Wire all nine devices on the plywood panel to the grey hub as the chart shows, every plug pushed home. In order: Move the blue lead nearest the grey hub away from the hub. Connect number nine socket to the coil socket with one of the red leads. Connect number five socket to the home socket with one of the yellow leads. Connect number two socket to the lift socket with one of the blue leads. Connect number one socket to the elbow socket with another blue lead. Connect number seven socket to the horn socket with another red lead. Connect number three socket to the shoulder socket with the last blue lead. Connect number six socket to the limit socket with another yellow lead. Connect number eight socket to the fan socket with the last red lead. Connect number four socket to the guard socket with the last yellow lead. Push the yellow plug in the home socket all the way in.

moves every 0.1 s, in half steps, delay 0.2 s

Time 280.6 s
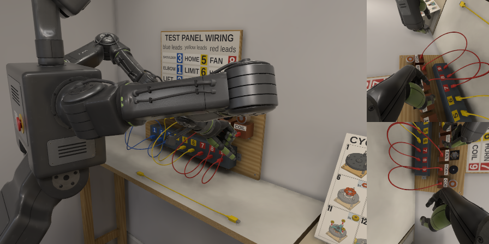C515 R540585466569571489516499599016t516525624i515569626m506543574r490540566l479539560e529521381 L505576520525573563407500537016t515475624i516431625m506457574r490460566l479461559e425506551

R497518477500518500500 L454532487502464501500
R497520477500518500500 L453536489502464501500
R495520476500518500500 L453538489502464501500e548526470
R496518475500518500500 L450542490502464501500
R496518475500518500500 L450544490502464501500
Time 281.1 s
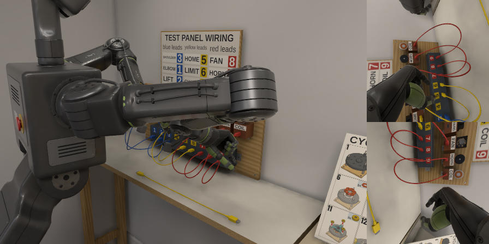C515 R540590459567571478532499595016t516525624i515569626m506543574r490540566l479539560e530524384 L492584517503572569400500504016t515475624i516431625m506457574r490460566l479461560e437512545

R495518476498518499500 L451546493502464501500
R495520476498516499500 L453548494500464500500
R497520477501516498500 L453550494500464500500
R495520476501518498500 L452550495502464501500e527544474
R493522475500518500500 L455550495502464501500e526532471
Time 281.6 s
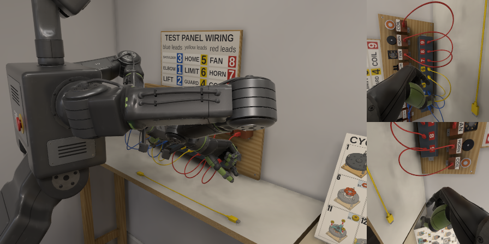C515 R539596451562571467548500588016t516525624i515569626m506543574r490540566l479539560e531528386 L478597514478572566405500469016t515475624i516431625m506457574r490460566l479461560e447525539

R493522475500518500500 L458550497503464499500e523530472
R493522475500518500500 L457550498503464499500e519530479
R494522478500516500500e503514511 L462548499500466500500e509538489
R500532488498512499500e502516517 L475540504500472500500e503524499
R504538500498508499500e502522520 L487528511500482500500e494528506
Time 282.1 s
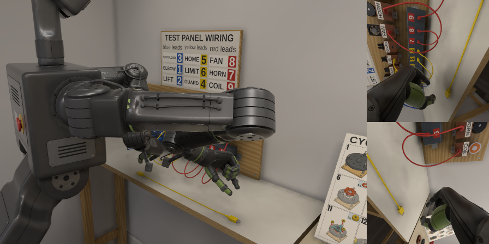C515 R538603444556571457562499578016t516525624i515569626m506543574r490540566l479539560e532534387 L465612513457570556421501439016t515475624i516431625m506457574r490460566l479461560e453535532

R503528502500506500500e501518514 L495516509500490500500e492522509
R501514503 L497508505500494500500
hold
hold
hold
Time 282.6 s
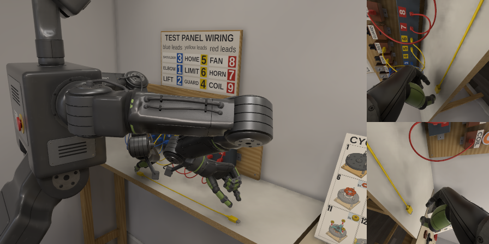C515 R539611443552571453568499574016t516525624i515569626m506543574r490540566l479539560e532538391 L461619514448570548432501426016t515475624i516431625m506457574r490460566l479461560e453542532

hold
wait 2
R494524499 L496504500498502499500
R492550498500498500500 L495510501498506499500
R492550498 L495516501
R494536499e495538497 L497518501500502500500
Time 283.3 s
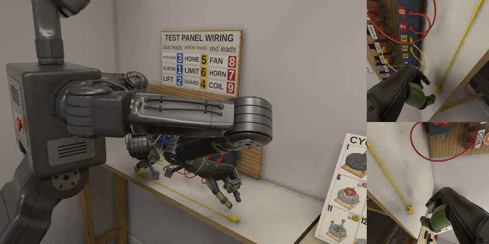C515 R539614443552571453568499574016t516525624i515569626m506543574r490540566l479539560e532539392 L461620514448571548432501427016t515475624i516431625m506457574r490460566l479461560e453542532

R496526500e496532491 L497518501
R498518499e498516499 L497516501
R497508501 L497510501
hold
R497502501499500502500t501500500
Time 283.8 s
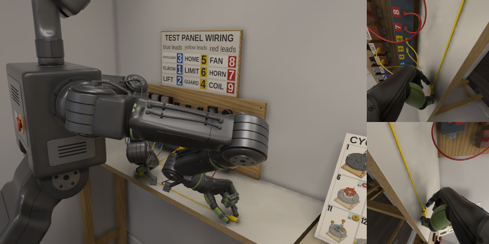C515 R538624442553571453567499574016t515525624i515568626m506543574r490540566l479539560e531548393 L461624514449570550430501428016t514475624i515432625m506457574r490460566l479461560e453545532

hold
Li500500501
R498500499t501505500i501494500 Lt502495500i500504500
R498498499 L496500500
R498496499i501493500 L495498501t502494500i501505500
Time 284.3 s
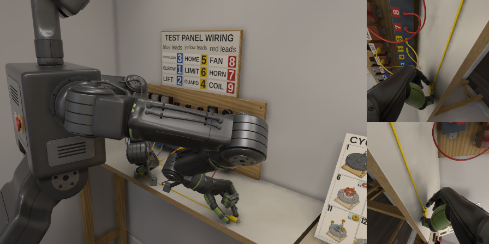C515 R538624442553571453567499574015t514525624i515568626m506543574r490540566l479539560e531548393 L461624514450570550430501428016t514475624i515432625m506457574r490460566l479461560e453545532

Rt501504500i501493499 Lt501495500i500505500
Rt500504500i501493499 L497498501t501495500i500505500
Ri501494500 Lt501495500i501506500
Rt500501500i500499500 Lt501495500i501506500
Rt501507498i501493497m500500499r500501499l500501499 Lt500499499i500502499
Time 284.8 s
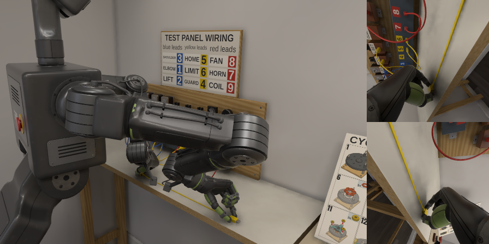C515 R538624442552571453567500574005t515532624i516560626m506543574r490540566l479539560e532548392 L461624514450571550430500428006t514468625i515438626m506457574r490460566l479461560e453545532

Rt501513496i502487495m500500497r500500497l501500497 Lt501493498i501508497m500499499r500500499l500500499
R498494499t501511496i502489496l501500497 L496496500t501487495i502513495m500500497r500500497l500500497
R496474500t501506498i501494498m500500497r500500497l501500497 L497478498t501492498i501507498
R492452502500498500500m500500497r500500497l500500497 L494460499500502500500m500500497r500500497l501500497
R487438518500492500500m500500497 L483456513500506500500i501507498m500500497r500500497
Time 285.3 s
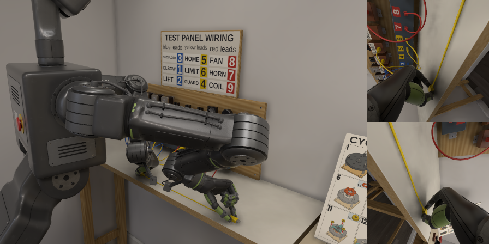C515 R538623442552571453567500574003t515533624i516559625m506544571r491540563l479539557e532547392 L460624514449571550430500428003t515466624i516440625m506456572r490460564l479460558e453545532

R481430540501486498500m500500497r500500497l500500498e505464515 L472456528498512499500m500500497l501499498
R476426558499480497500e507456532 L468460544499518497500m500500497r500500497l500500498
R471424566498474499500m500500497r499501498l500501498 L470466552501522498500e465446540
R467428569498472499500 L480474551500528500500m500500497r500499497l500500498e465446533
R463430569500470500500 L494480547500532500500e463446532
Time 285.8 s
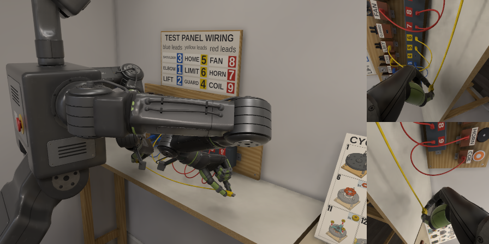C515 R534605452558571460557499582004t515532624i516559625m506544567r491540559l479539554e533539394 L455612521456572554423501437004t515466624i516440625m506456568r490460560l479460554e448535539

R459434567500470500500m500501498r500501499l500501499 L507488543500534500500t501492498i501508498m500500497e463454527
R459438567500470500500 L515492541501536498500t501490497i501510497r500499498l500499499
R460442565500468500500 L519496539499536497500t502488496i502511496m500499498e450474534
R463444560500470500500r500501499 L519498534498536499500t502486496i502513496m500499498l500499499e433498544
R467446557500472500500 L520500530500536500500t502485495i503514495r499499499l500499499e425506549
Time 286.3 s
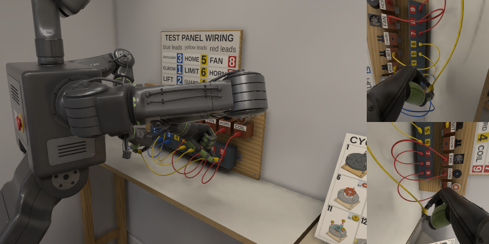C515 R524587472567571478531500595005t515532624i516559625m507545564r490541558l478541552e532527405 L457609534476572565406501465003t515466624i516440625m506456564r490458557l479459552e438522547

R471448557500472500500 L519498527501536498500t502483494i503516494e423504546
R475448555500472500500 L518498524499536497500i503517493e420504539
R479450552502472501500t501508498i501493498r500501499l500501500 L520496521499538497500r500499500e412506537
R481454549502472501500t501509497i501492497l500501499 L519498520501538498500i502517494e409510533
R484458548500474500500t501511497i501490497m500500499 L519498520501536498500e411510527
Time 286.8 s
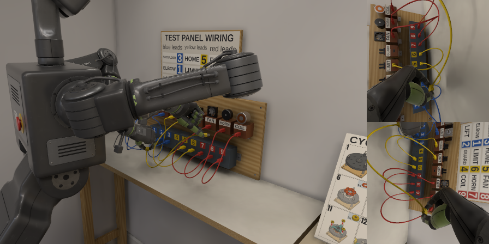C515 R516573489571570497504500600005t515532624i516559625m507545564r490542557l478541552e530517410 L464609542500572569400502498003t515466624i517440625m506455563r490457556l478458551e418522559

R484466551501476498500t501512496i502488496 L523498520499536497500e415508520
R483478550503476499500t501514496i502487495 L526498519498538499500e419514513
R484490548502476501500t502515495i503485494 L529498521498538499500e429518507
R485502547500478500500 L535498523498536499500e441520505
R485516547500480500500 L539498525498536499500e455524502
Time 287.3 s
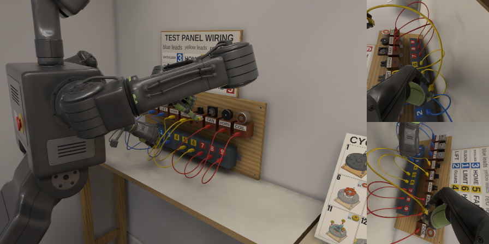C515 R511564504570570515480500598004t515533624i516559625m507545563r490543556l478542551e528512414 L471609548525572565406502534003t515465624i516440625m506455563r490457556l478458551e395525565

R485524547502482501500t501513496i501488496 L542498524498536499500e471518502
R485526542502482501500t501511497i500490497 L540498523499534497500e483516502
R487524534500484500500t501513496i501488496 L536496518499530497500
R491518523500490500500t502511497i502489496 L524496511498520499500
R496506511503494499500t501505499i501494498 L513494505498510499500t501486496i502515495
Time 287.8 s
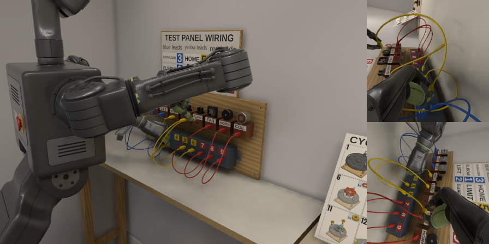C515 R507570518566570527462500593004t515533624i516559625m507545563r490543556l478542551e527516421 L482609555546572553422503563003t515465624i516440625m506455563r490457556l478458551e385529566

R496502502 Lt502488496i502513495
Rt501506498 L501498498500502500500t501493498i501508498
L499498497
Lt501492498
Lm500500501
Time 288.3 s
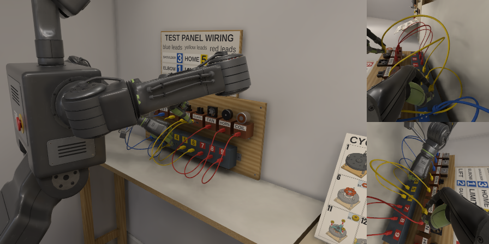C515 R506572521565570530459500591005t515532624i516559625m507545563r490543556l478542551e527519424 L485609556550572548428504569004t515466624i516440626m506455563r490457556l478458551e386530566

hold
hold
hold
R501498494 L502498497
L503496495
hold
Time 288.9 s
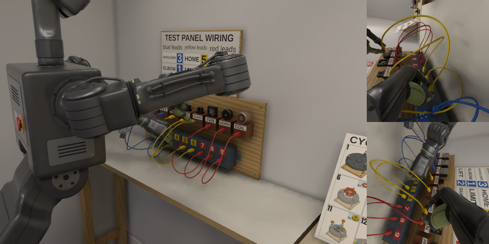C515 R506572521565570530459500591005t516532624i516559625m507545563r490543556l478542551e527519424 L485609556550572548428504569004t515466624i516440626m506455563r490457556l478458551e386530566

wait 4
L499498497
hold
hold
L505500503499500497500
L511504509499498497500
L511504509
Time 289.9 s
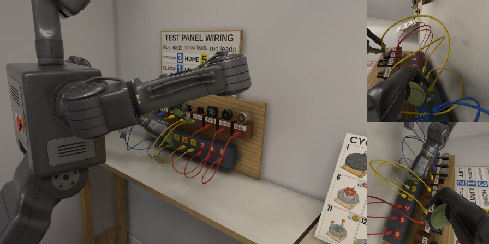C515 R506572521565570530459500591005t516532624i516559625m507545563r490543556l478542551e527519423 L486609556550572548428505569004t515466624i516440626m506455563r490457556l478458551e386530566

L511502504
L511500502
R500496496 L508500502
L505498503
R499498497 L504496505t500491497i501509497
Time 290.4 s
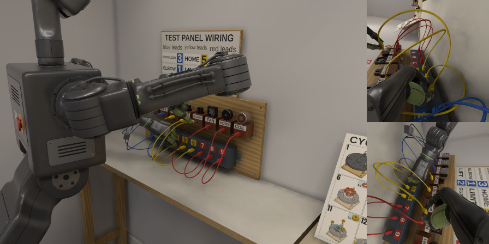C515 R506572521565570530459500591005t516532624i516559625m507545563r490543556l478542551e527519423 L489610558550572548427505568004t515466624i516440626m506455563r490457556l478458551e388532566

L504496505t500489497i502511496
Lt500488496i502513495
L503498502t500486495i502514495m500500499
L503498502501500498500t500484495i502515495
Lt500482494i502516494
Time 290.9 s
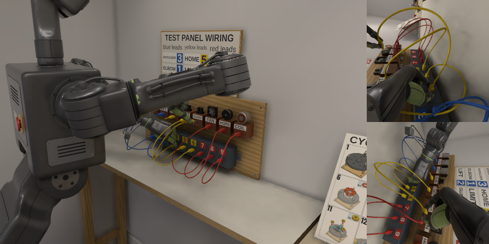C515 R506572521565570530459500591005t516532624i516559625m507545563r490543556l478542551e527519423 L489610559550572548427506568003t516466624i516440625m506455563r490457556l478458551e389532566

hold
Lt500483494i503517494
hold
hold
L500496500
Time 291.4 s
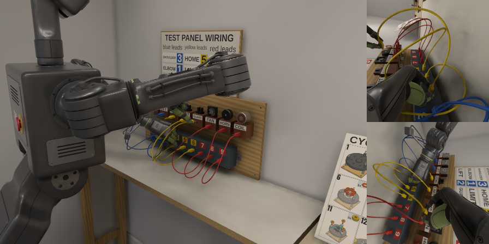C515 R506572521565570530459500591005t516532624i516559625m507545563r490543556l478542551e527519423 L489610559551572548427506568003t516466624i516440625m507455563r490457556l478458551e388533566

L496496495
L488494493
Rt500506499m500500501l501500501 L481492489t500486496i502515495
L482492487t501491498i501510497
L488494489t501493498i501508497
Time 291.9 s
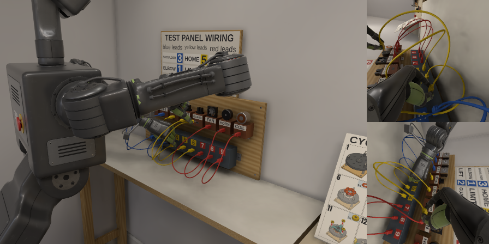C515 R507572521565570530459500591005t516532624i516559625m507545563r490543556l478542551e527519423 L488610558551571548427506568003t514465624i516440626m507455563r490457556l478458551e387533566

Lt502492498m500500501
L499498497i501508498
L499498497
hold
hold
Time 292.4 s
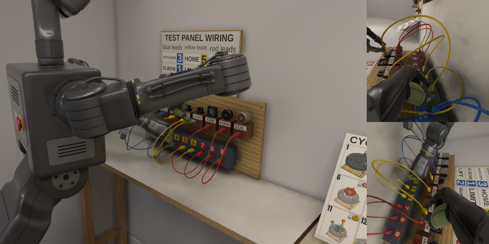C515 R506572521565570530459500591005t515532624i516559625m507545564r490543556l479542552e527519423 L486609557551571548427506568004t514466624i516440626m507455563r490457556l478458551e385532566

hold
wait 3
L505498503495500504500
L510498506492500507500
L513498505
L512500503496500502500
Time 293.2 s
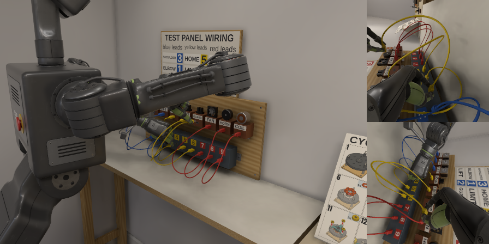C515 R506572521565570530459500591005t515532624i516559625m507545564r490543556l479542552e527519423 L486610557550573547427506568004t514466624i515440626m507455563r490457556l478458551e386531566

L510502503499500502500
L508500502
L505498503
L504498505t500491497
L504498505t500489496i502511496
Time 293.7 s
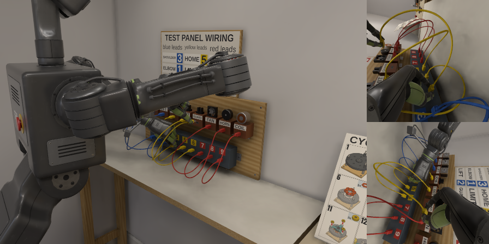C515 R506572521565570530459500591005t515532624i516559625m507545564r490543556l479542552e527519423 L489610558548575545427506568004t515466624i515440626m507455563r490457556l478458551e389530566

Lt500488496i502513496
Lt500486496i502514495
Lt500484495i502515494m500500499
Lt501483494i503517493
Li503517494
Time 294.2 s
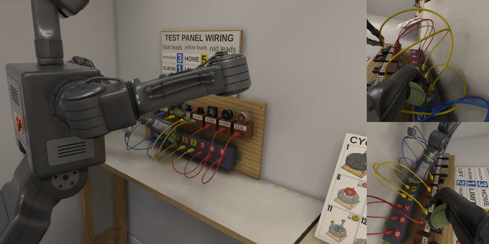C515 R506572521565570530459500591005t515532624i516559625m507545564r490543556l479542552e527519423 L489610559548575545427506568003t515466624i516440626m507455563r490457556l478458551e390530566

hold
Lt500483494
hold
Lt501479492i504521491m500500501
L503498506498504503500t503467484i506533482l501500501
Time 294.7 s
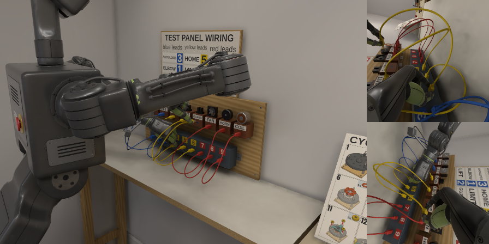C515 R506572521565570530459500591005t515532624i516559625m507545564r490543556l479542552e527519423 L489610559548575545427506568003t515465624i516440626m507455562r490457556l478458551e390530566

L506498510499508506500t504461479i506539477
L507496511500508504500t505460478
L510496515501504503500t506461478l500500499
L511496518503502502500i507539476m500500499
L511498520503500502500
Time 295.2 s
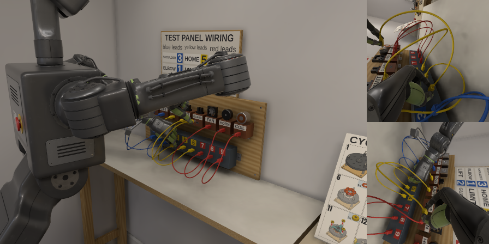C515 R506571521565570530459500591005t515532624i516559625m507545564r490543556l479542552e527519423 L489611559548577542430505571001t514464624i517441625m507455563r490457556l479458552e392528566

L510498522
L509498524
L513502521
L517502519502498501500
L519498520
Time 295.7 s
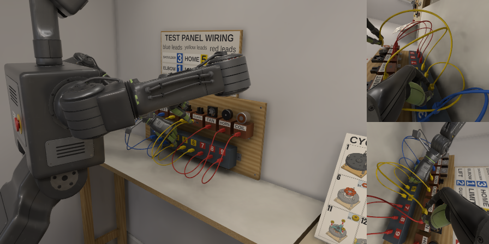C515 R506571520565570530459500591005t515532624i516559625m507545564r490543556l479542552e527519423 L489610560548578541431504572001t515463623i517439625m507455562r490457556l478458551e393527566

L518494522
L509498517
L506500513
L503500506
L501498498498498499500
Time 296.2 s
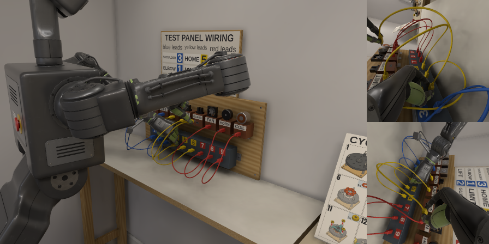C515 R506571520565570530459500591005t515532624i516559625m507545564r490543556l479542552e527519423 L491610561547578542431503572000t517462623i516439625m507455562r490457556l478458551e394527565

L501498498498498499500
hold
hold
Lt504471486i506532484
Lt501490496i502512496
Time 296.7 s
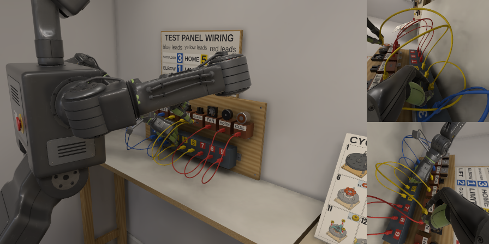C515 R506572521565570530459500591005t515532624i516559625m507545564r490543556l479542552e527519423 L490610561547577542430504571000t516463623i516439625m507455562r490457556l478458551e393527566

Lt500501500i500499500
Lt500503500i500497500
Lt500504500i500495500
Lt499510501i499492500m500501505r500502503l500502504
Li499494500m500501506r500501503l500501503
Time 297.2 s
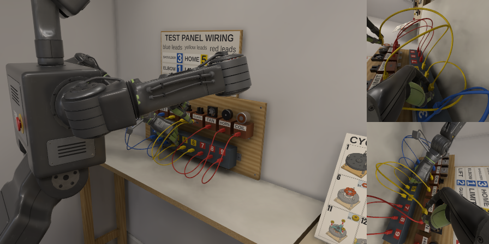C515 R506572521565570530459500591005t515532624i516559625m507545564r490543556l479542552e527519423 L490610561547577542430504571005t516466623i516436626m507455562r490457556l478458551e393527566

Li499499500m500500506r500502506l501502506
L498494496t499504501m500500506r500501504l501500503
L483472486m500500505l500500503
L469448470500498500500t499501500m500501503r500500502l500500502
R499496497500498500500 L459434460500492500500t500499500m499500502r500500502
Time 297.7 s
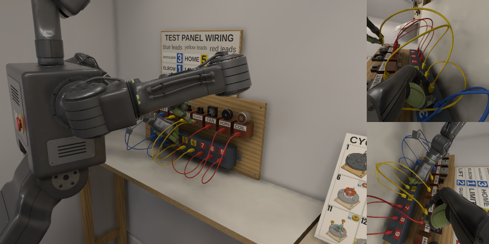C515 R506572521565570530459500591005t515532624i516559625m507545564r490543556l479542552e527519423 L490609560547577542430504571017t515476625i515431626m507456571r490459562l479460556e393527566

R499496495500494500500 L454428455502484501500r500500502e453448489
R500498496501490503500 L451426453503478502500r500500502l500500501e443470490
R501500498501488503500 L449426452502472504500m500500501e442484492
R502500501502490501500 L462430462503468502500e465496493
R502500501502490501500 L481440477503464502500l501501501e493502500
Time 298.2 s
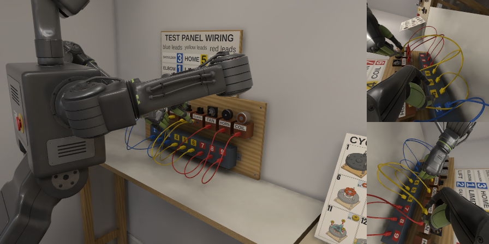C515 R506571521563571533454499589005t515532624i516559625m507545564r490543556l479542552e527519422 L478591550541577549421503561016t515475625i515431626m506457573r490459565l478460559e381515563

R502502504499490502500 L500454493503462502500e522506506
R503502506499492502500 L512466503502462501500e543504506
R501502505502492501500 L513476505502464501500e555496501
R500500507502492501500 L509480508502464501500
R500502507500492500500t501507498 L501484505504462500500
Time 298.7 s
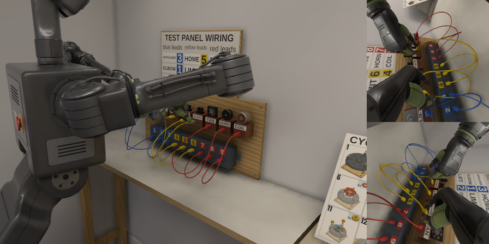C515 R507572523559571539446499584005t515532624i516559625m507545564r490543556l479542552e528519420 L475578547520576562405501530016t515475625i515431626m506457574r490459566l479461560e380515563

R501502510500492500500 L492490502504462500500
R502504513502492501500 L484496500502464501500
R504506514502490501500 L478500499502464501500
R504508514502490501500 L472502500504462500500e544488491
R503506515501490503500 L469502501504462500500
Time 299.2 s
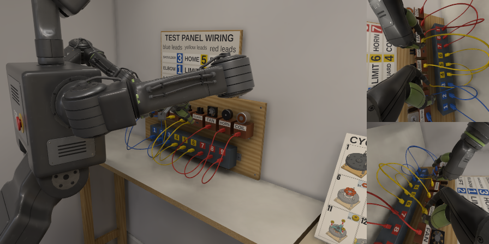C515 R507574527555571544440498580004t515533624i516559625m507545564r490543556l479542552e528519421 L472576549497575566400500495016t515475625i515431626m506457574r490459566l479461560e394512562

R503506515499488502500 L468504503503462502500
R505506515500488500500 L466508503503464502500
R505508515502488501500 L466508503503466502500
R505506512502488501500 L468506503502470501500e523492492
R502502508 L478504501502478501500e519486490
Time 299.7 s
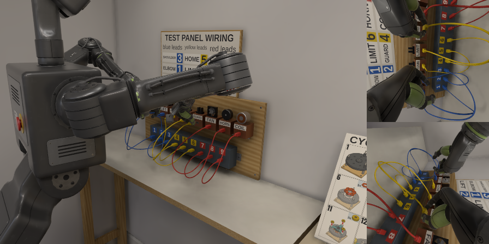C515 R509576532550571549431497573004t515533624i516559625m507545564r490543556l479542552e527518423 L462578550473573563408499461016t515475625i515431626m506457574r490459566l479461560e404511561

R501500503500496500500 L488500500502486501500
L494498499
hold
hold
hold
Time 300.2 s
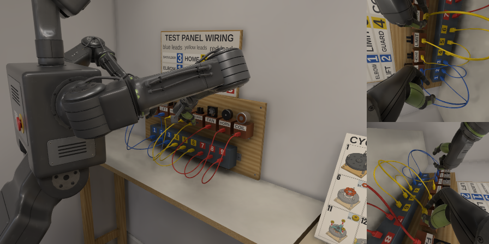C515 R509577534547571552428497569004t515533624i516559625m507545564r490543556l479542552e526516425 L458579551463572559415499447016t515475625i515431626m506457574r490459566l479461560e407509559

hold
L499498497
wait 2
R502504504494496503500
R510502510493496505500e473450531
R512494516t501507498i501493498e483474522
R506498513i501494498e495502513
R503502506e500512507
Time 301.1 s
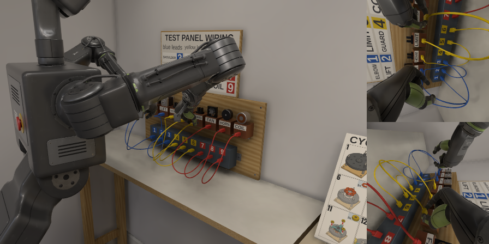C515 R511578536544574551426498568004t515533624i516559625m507545564r490543556l479542552e523510428 L458579551463572559415499448016t515475625i515431626m506457574r490459566l479461560e407509559

R502500504t500506498e504518505
R504500505t500507498i501493498e506520501
R507500504t499508497i501491497m500500499e504516500
Rt499510497i501489497l500500499e503510499
Rt499512497i502488496
